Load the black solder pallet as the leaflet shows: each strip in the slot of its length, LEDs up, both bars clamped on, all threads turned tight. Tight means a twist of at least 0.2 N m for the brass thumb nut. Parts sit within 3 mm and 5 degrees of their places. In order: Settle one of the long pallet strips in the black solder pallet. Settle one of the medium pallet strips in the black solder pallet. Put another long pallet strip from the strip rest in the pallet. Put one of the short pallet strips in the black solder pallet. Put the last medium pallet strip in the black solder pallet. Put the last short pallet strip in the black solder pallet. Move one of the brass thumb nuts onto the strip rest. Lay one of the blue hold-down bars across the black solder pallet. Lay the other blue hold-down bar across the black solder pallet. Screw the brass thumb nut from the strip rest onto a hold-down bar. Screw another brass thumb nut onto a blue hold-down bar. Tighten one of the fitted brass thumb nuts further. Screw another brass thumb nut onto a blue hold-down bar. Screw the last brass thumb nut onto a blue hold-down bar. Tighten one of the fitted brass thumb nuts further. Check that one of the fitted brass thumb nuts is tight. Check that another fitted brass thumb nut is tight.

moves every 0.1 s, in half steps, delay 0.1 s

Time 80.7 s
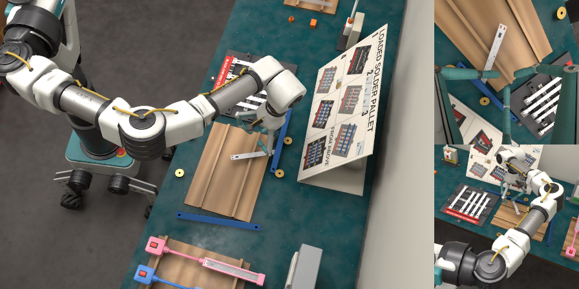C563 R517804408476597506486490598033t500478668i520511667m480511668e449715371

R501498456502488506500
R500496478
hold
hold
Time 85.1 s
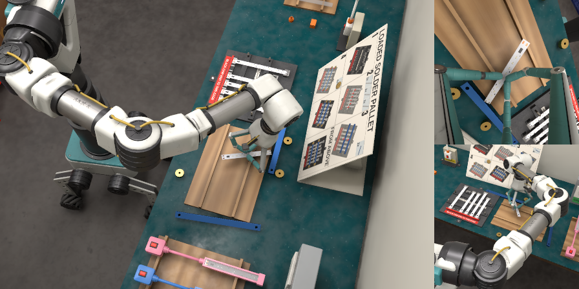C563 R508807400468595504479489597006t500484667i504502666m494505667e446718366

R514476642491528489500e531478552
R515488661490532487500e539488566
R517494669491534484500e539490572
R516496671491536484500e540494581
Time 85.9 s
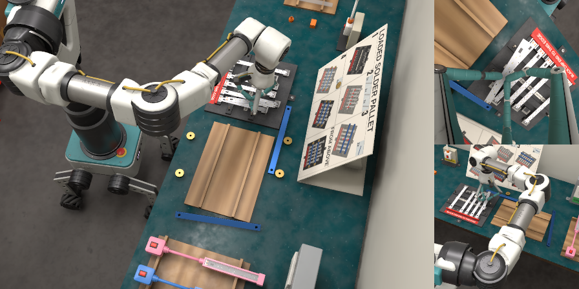C563 R513803446483598502511500599006t500484667i504502666m494505667e457712386

R515508654496532484500e527506606
R514520635498528486500e521514597
R508532596498520490500
R504538557500512494500
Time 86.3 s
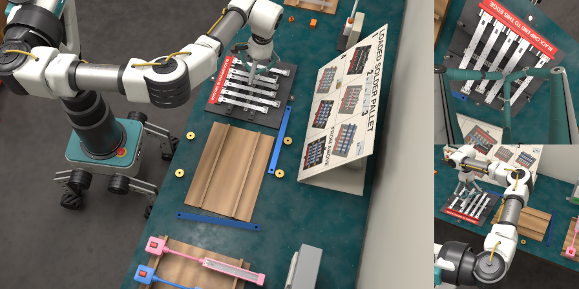C563 R517804470491600502529501596006t500484667i504502666m494505667e462712404

R500530526
R499516509
hold
hold
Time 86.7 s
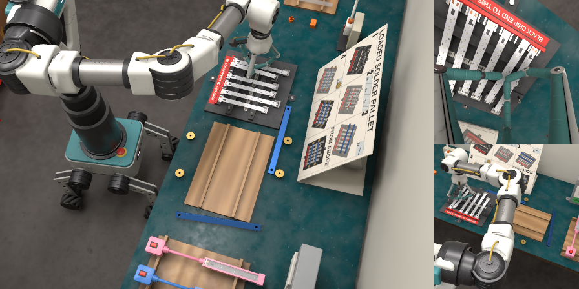C563 R518809477493600502534501594006t500484667i504502666m494505667e463715409

hold
R496508502501494497500
R496516500500490496500
R496520500500490496500
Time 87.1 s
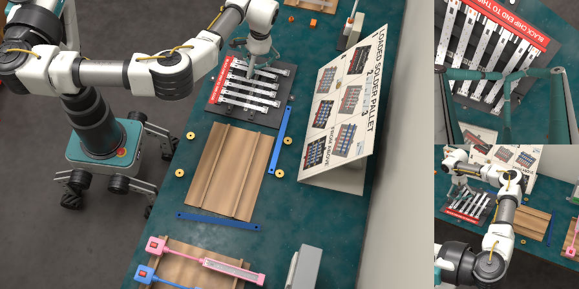C563 R518810477494600502533500594006t500484667i504502666m494505667e463715409

R498518501
hold
hold
hold
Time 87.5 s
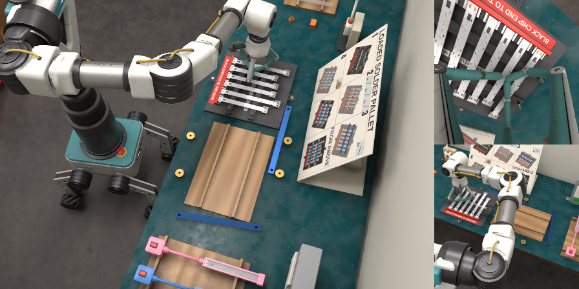C563 R518813477496600502529499596006t500484667i504502666m494505667e463717408

hold
Rt500501499i502502500m500499498
Rt500498500i509506501m493503499
Rt500495501i513508502m488505500
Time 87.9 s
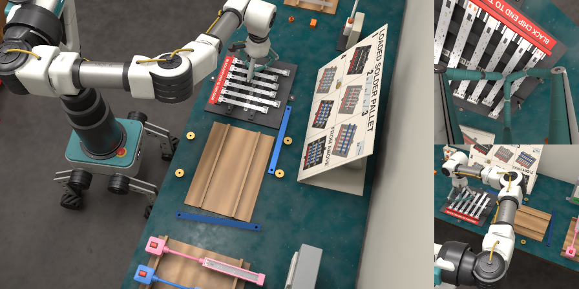C563 R518813477496600502529500596007t500484666i505503665m494505667e463717408

Ri512507502m489506501
Rt500496502i506503501m494503501
hold
Rt500499500
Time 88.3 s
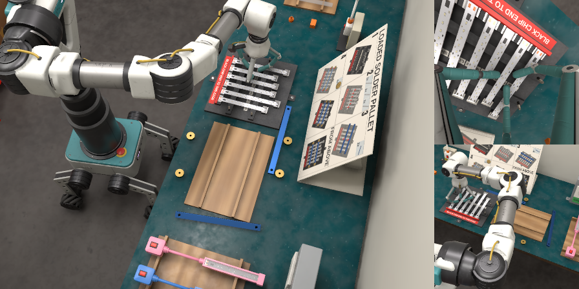C563 R518813477496600502529499596030t500478668i518510667m482510667e463717408

Rt500501499
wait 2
Re502518499
Re501550491
R497500503e496582486
Re490604487
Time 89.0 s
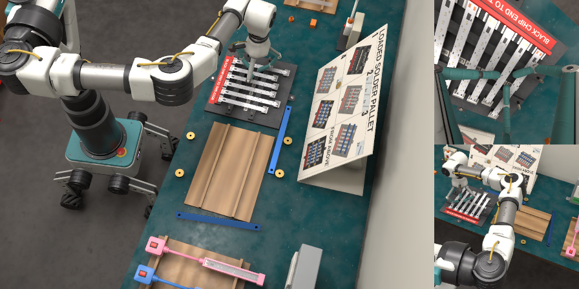C563 R518813477495600502529500596029t500479667i518510668m482510668e463719407

Rm500501500e488610497
Re485612506
Re481610517
Re479606526
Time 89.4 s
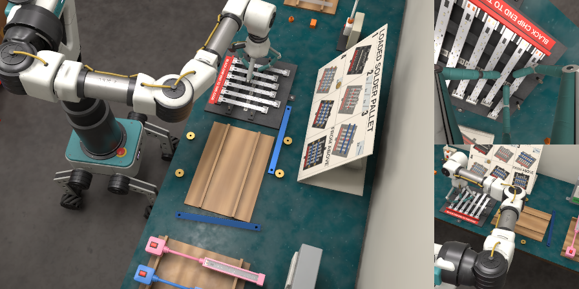C563 R517813478495600502529499596029t500479667i519510667m482510667e461735406

Ri499501500e475602534
Rm500502500e473598544
R500494500t500496500i503502500m497504500e474582548
R501478497t500495500i505503500m496505500e488540529
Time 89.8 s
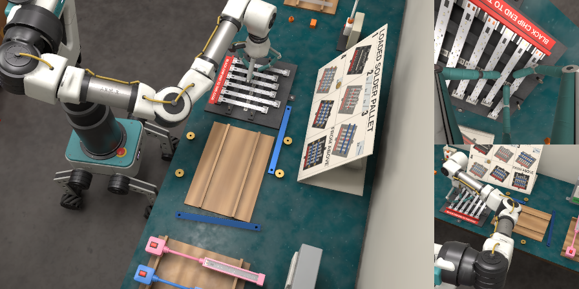C563 R517813477495600502529499596029t500479667i518511667m482510667e457752410

R503462488497508499500m495505501e503492501
R518460451496534502500m495504501e517450463
R534468410494562507500m498501500e517432438
R548480371493586509500i500499500m500498500e511442433
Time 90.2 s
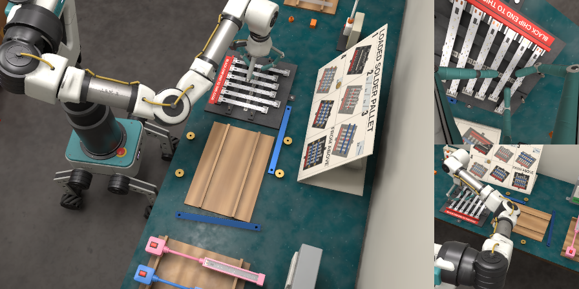C563 R519809473495600501538500592041t500474667i523513667m477515668e456755411

R557488352494600511500i499499500m501498500
R560492343492608512500
R561494340490610513500m501499500
R562496337488610512500
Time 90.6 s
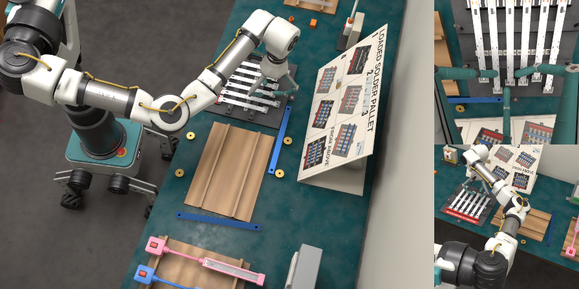C563 R528807450489599502580507559039t500474667i522512667m478513667e457747401

R559496341485608511500
R554498354485600511500
R547496370486590508500
R535498403488568507500
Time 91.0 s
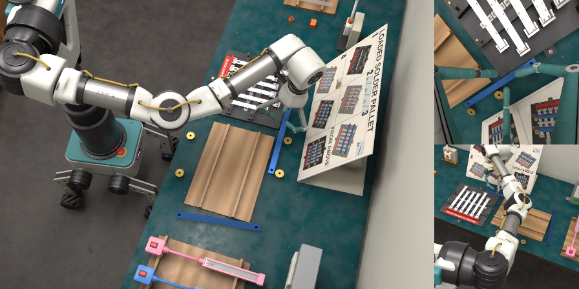C563 R537807425484599503599516505038t500474667i522512667m478513667e459742401

R520496435491544504500
R506500467493526503500e516452563
R499500477494518502500e512450549
R501496478496516500500e507452538
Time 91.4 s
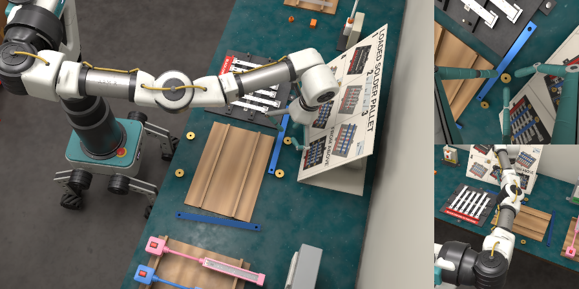C563 R541808415481598503596519479038t500474667i522512667m478513667e462734410

R500490480e506466524
hold
R494492496499502498500
hold
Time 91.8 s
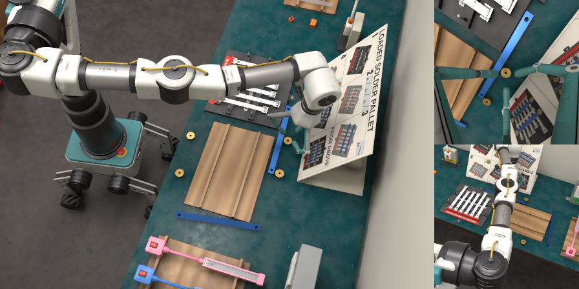C563 R543807412481598503594519473038t500474667i522512667m478513667e463727415

hold
hold
R488510503e500510522
R486524502500498500500e499516522
R484538504e498524494
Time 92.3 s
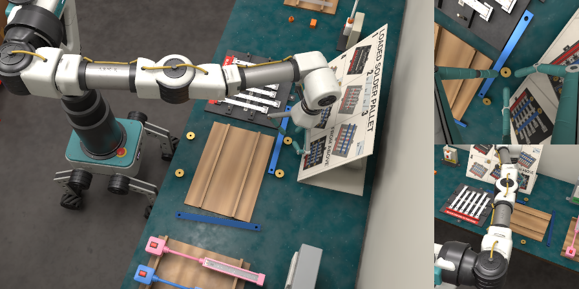C563 R543807411482598503594518473038t500474667i522512667m478513667e463727416

R484542504e497526471
R484538503e497526458
R484530503e497522462
R486518504500500500500e496516476
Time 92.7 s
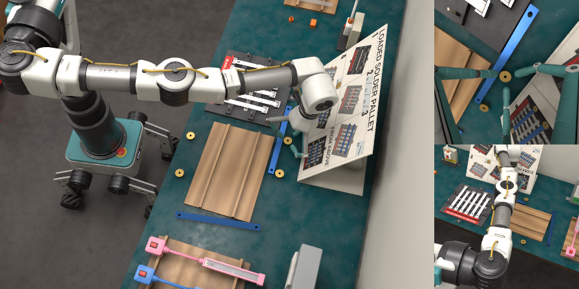C563 R542814412481598503595519474038t500474667i522512667m478513667e463731414

R488508503e498510490
Re500504500
hold
hold
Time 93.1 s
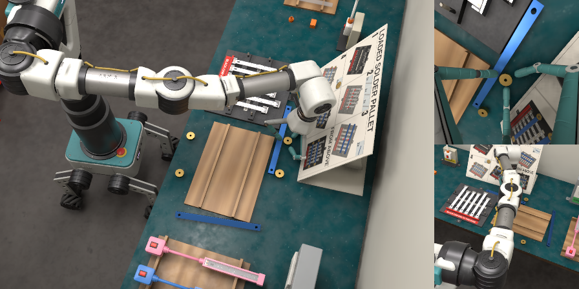C563 R541816412481598503595519474038t500474667i522512667m478513667e462732410

hold
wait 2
Rt500505500i496498500m504498500
hold
Rt500505500i496498500m504498500
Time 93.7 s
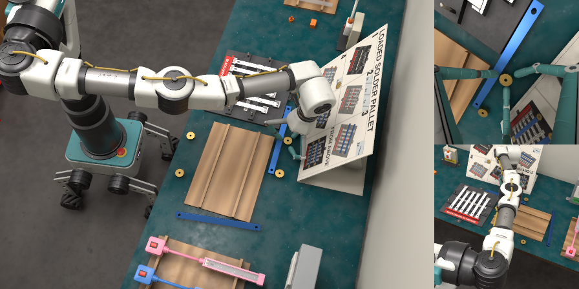C563 R541816412481598503595519474033t500477667i520511667m480511667e462732410

Rt500504500i496498500m504498500
Rt500504500i496498500m504497500
Rt500504500i496498500m504497500
Rt500500501i500499500m500499500
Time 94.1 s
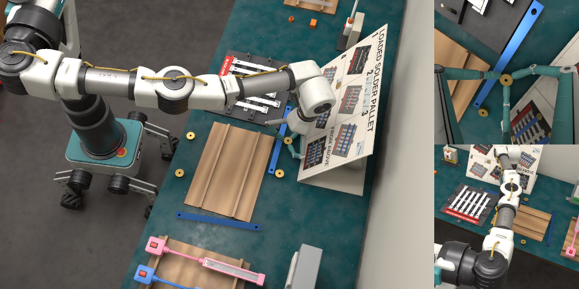C563 R541816412481598503595519474023t500482667i515509667m485509668e462732410

Rt500503498i496497497m504498497
Rt500507496i492495495m509495495
Rt500510494i489494493m511494493
Ri490494495
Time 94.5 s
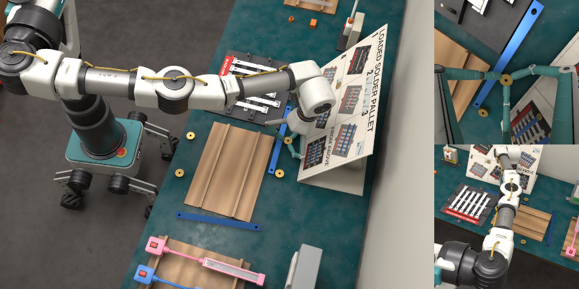C563 R541816412481598503595519474020t500483666i514508666m486508667e462732410

Rt500508496
hold
hold
hold
R492480501
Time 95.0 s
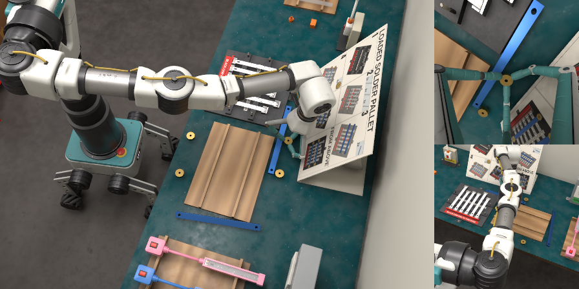C563 R541816412481598503595519474020t500484665i514508666m486508667e462732410

R490466502
R477454503
R461452506
R446454505
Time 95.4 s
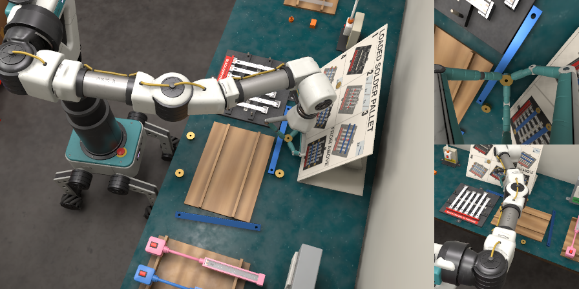C563 R540812412481598502595519474020t500484665i514508666m486508667e461731404

R423464508
R401474513e451498373
R381488515e440502373
R366496517498498501500
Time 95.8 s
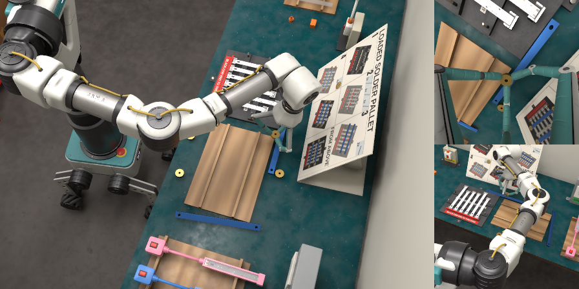C563 R528807413482598502595518474020t500484665i514508666m486508667e455729383

R373512517
R400532514
R435542510
R466540506
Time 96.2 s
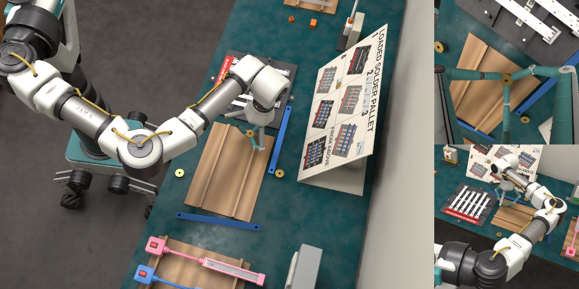C563 R510810415482598501595518474020t500484665i514508666m486508667e445731366

R484530504
R493516503501500502500t500507497m511493493
hold
hold
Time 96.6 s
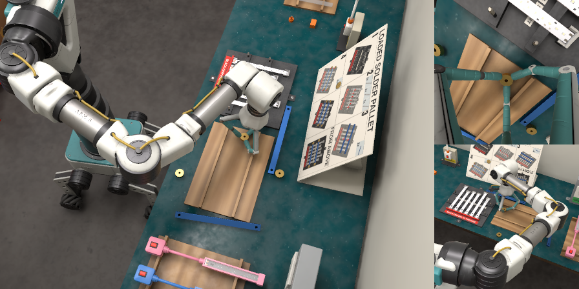C563 R507814415481598501595519474020t500484666i514508666m486508667e444734364

Rt500506498i493495497m509495495
Rt500502499i497498499m504498498
Rt500500499i500500501m500500501
Rt500499499i501501500m499501500
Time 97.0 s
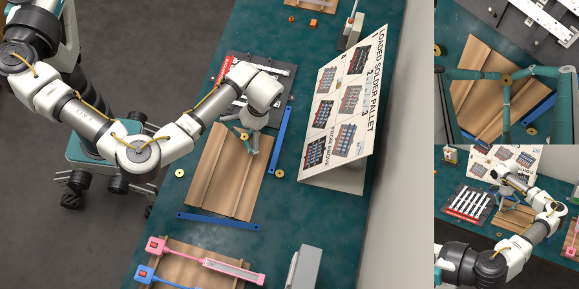C563 R507814415481598502595519474021t500482666i514508666m486508667e444734364

Rt500499500i501501500m498501500
Rt500498500i502501500m498501500
Rt500495500i505503500m495503500
Rt500494500i506503500m494503500
